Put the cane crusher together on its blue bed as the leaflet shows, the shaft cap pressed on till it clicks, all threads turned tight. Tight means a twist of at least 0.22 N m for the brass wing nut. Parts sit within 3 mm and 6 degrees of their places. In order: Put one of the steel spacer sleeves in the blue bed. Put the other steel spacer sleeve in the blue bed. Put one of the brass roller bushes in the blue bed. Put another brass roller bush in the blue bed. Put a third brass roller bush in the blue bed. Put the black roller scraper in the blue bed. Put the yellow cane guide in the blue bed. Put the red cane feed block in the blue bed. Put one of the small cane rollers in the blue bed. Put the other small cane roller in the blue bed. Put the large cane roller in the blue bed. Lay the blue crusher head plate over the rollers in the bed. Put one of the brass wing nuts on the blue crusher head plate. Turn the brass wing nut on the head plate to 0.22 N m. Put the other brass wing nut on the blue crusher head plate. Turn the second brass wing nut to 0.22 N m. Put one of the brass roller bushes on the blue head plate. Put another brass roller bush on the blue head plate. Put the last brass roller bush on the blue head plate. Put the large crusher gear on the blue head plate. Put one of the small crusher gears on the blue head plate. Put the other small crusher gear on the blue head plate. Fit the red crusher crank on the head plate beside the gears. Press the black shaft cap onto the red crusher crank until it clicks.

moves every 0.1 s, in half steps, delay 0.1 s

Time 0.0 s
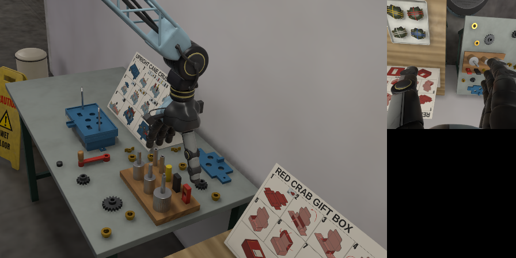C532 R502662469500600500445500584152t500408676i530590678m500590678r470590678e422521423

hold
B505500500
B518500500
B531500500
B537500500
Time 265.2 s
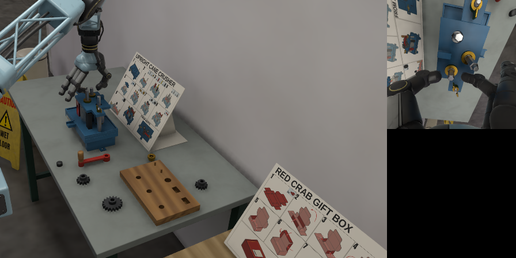C532 R411700629500600500422500437042t500467658i530616664m500531661r470615664e428579528

R545414468500514500500i500506495
R566434452500520500500i500504497r500503497
R582462442499524502500
R589480437499526502500r500501499
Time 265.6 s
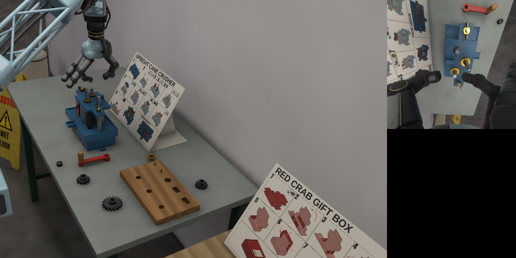C532 R422685622500600501415501447043t500466658i530625657m500532661r470623658e432567519

R592498437499528502500r500504496
R590510436498528499500
R589522435498528499500r500504497
R588528436500526500500
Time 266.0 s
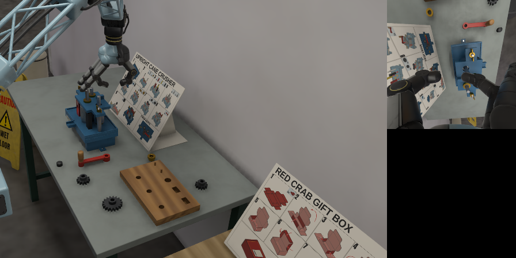C532 R440685609500600501407501464043t500466658i530625657m500532661r470622659e440561508

R586536440500526500500r500502498
R583544441499526502500
R578556442499524502500
R576562446500522500500
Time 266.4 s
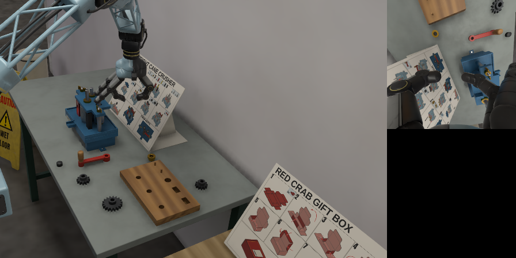C532 R457693597500600501402500482043t500466658i530625657m500532661r470625657e447560501

R571570450499522497500
R564578455500520500500
R554588459500516500500
R550592464500514500500
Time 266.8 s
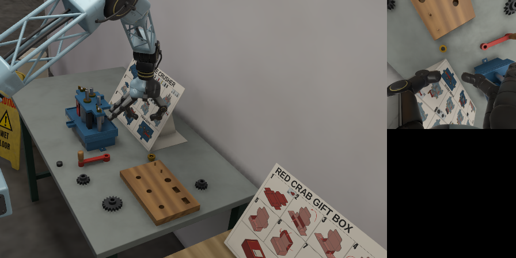C532 R472708587500600500400500497043t500466658i530625657m500532661r470625657e454565498

R538598473501512498500
R529602481501510498500
R517596489
R508584493
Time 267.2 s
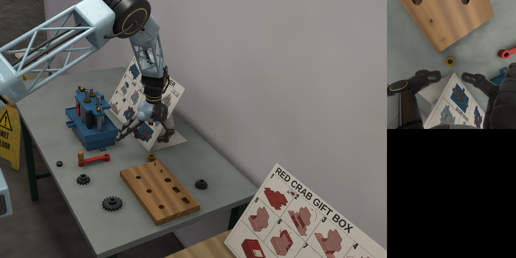C532 R479729582500600500400500505043t500466658i530625657m500532661r470625657e460577500

R502564496
R500544500
R499522502
R499506502500500500500
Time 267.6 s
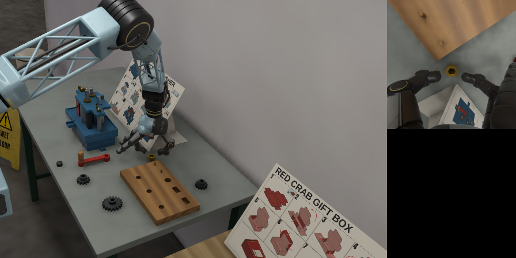C532 R480741581500600500400500505043t500466658i530625657m500532661r470625657e462586504

hold
hold
R496512498t500503500m500498500
R495524497m500497499r500499501
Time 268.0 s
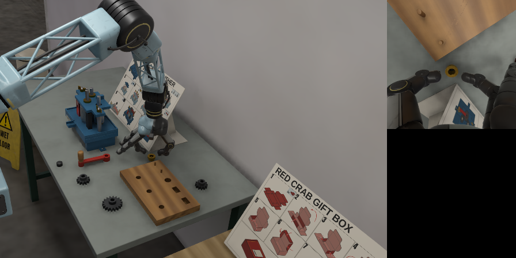C532 R480741582500600500400500506043t500466658i530625657m500532661r470625657e462587504

R496520498t500505498i500498502m500492497r500495504
Rt500501500i500500499m500499500r500499500
R501498498t500503499i500499501m500495498r500498502
Rt500500501i500502498m500502501r500503497
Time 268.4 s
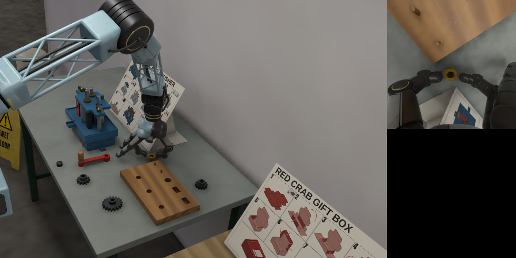C532 R479744581500600500400500505034t500469657i530623659m500527659r470622659e462589505

Ri500504496
Ri500503497
Rt500503500i500502498m500497501
R502500501498502499500t500506500m500493501r500501500
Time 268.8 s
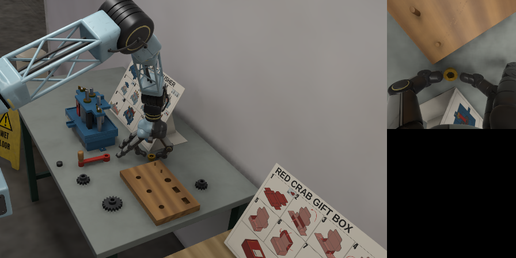C532 R479745581500600500400500505035t500470658i530622659m500528660r470624657e462589505

Rt500510500m500489500
Rt500509500m500495500
Rt500498499m500499499
Rt500500498i500501499m500494497r500498502
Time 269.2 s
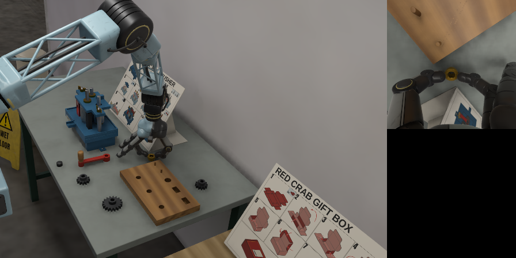C532 R479744581500600500400500506024t500476659i530622659m500523661r470625656e462589506

Ri500499501r500496503
Rt500502499i500498501m500494498r500495504
Rt500503499i500498501r500496503
Rr500494505
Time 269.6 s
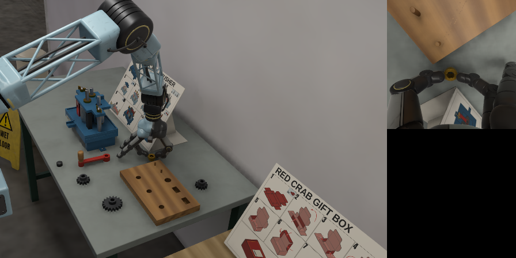C532 R479744581500600500400500506024t500474658i530619662m500520660r470620660e462589506

Rt500504498i500494505m500494498r500493506
Rt500505498i500493505m500493498r500492506
Ri500492506r500496503
R500494500t500506498m500492497
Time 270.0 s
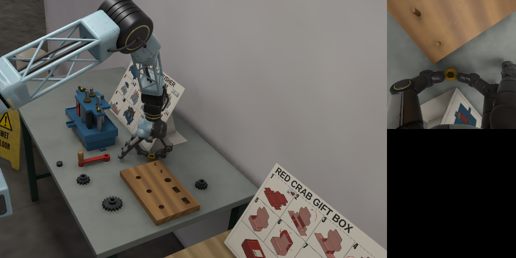C532 R479744581500600500400500506023t500474658i530614666m500520660r470613667e462589506

R500480500t500506497i500494504m500491496r500497502
R499456502t500507497i500494503m500489496
R495428502i500495503m500488495r500496503
R491408504500498500500t500508496i500495503r500496503
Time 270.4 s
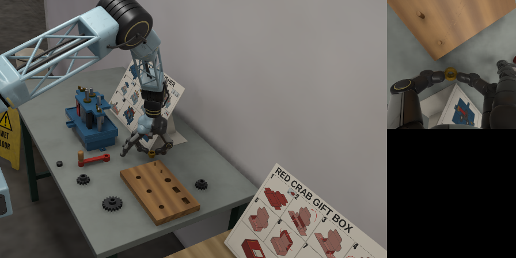C532 R479739581500600500400500506023t500474658i530606670m500520661r470610669e461586505

R484396507500496500500t500509496i500495503m500487494r500496502e488434468
R477394512500494500500i500494503m500486493r500498501
R471396516500492500500t500510495i500495503r500498501
R461402522499488502500i500495502m500485492r500495502
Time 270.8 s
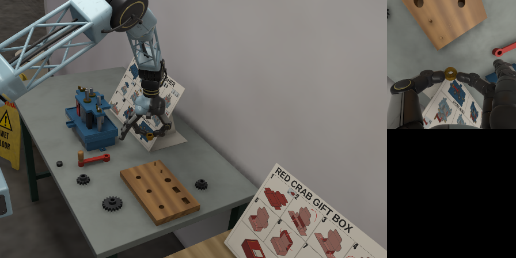C532 R476718583501600500400501503023t500474658i530601674m500520661r470606671e458572499

R451408528499486502500
R441416532499484502500i500496501r500495503
R432426536499482502500i500498501r500494503
R425436541499480502500
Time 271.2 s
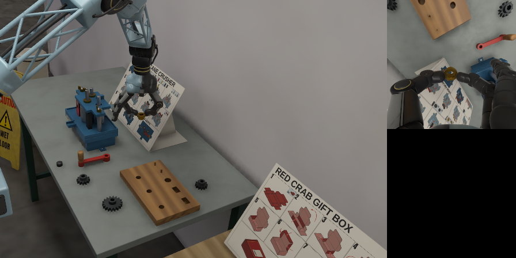C532 R465699589501600501400501493023t500474658i530596676m500520661r470601674e452561497

R420446545500480500500
R412458547500478500500
R408470550500476500500
R407482552500476500500
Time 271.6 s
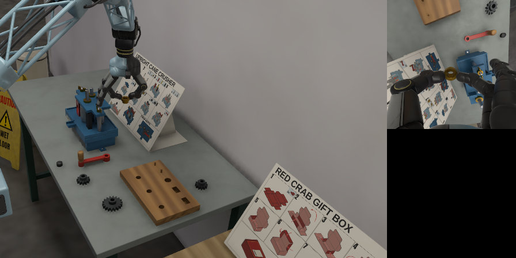C532 R448689598500600501403501477023t500474658i530595676m500520661r470596676e445557500

R407492552500476500500
R409504548500476500500
R419514542500478500500
R440520533500484500500
